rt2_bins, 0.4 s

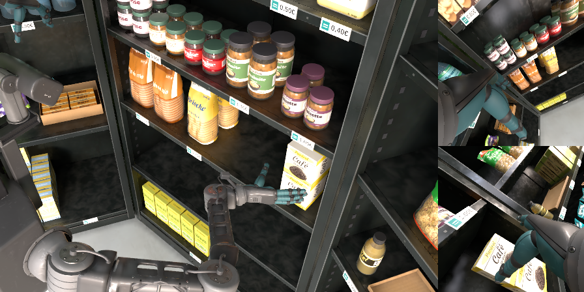R 692 -412 1104, 100 -4 2, -4 -100 -2, 96, tips 17 -10 124, 26 139 102, 4 141 113, -16 138 104. L 457 369 1437, 0 0 -100, -100 0 0, 96, tips 15 12 123, 21 -106 124, 4 -106 125, -13 -107 122. Camera -176 -805 2148, 57 42 -70, 60 -80 1

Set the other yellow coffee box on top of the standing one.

1 128 128 128 128 128 128 0 128 128 128 128 128 128 128 128 128 128 128 128 128 128 128 128 128 128 0 128 128 128 128 128 128 128 128 128 128 128 128
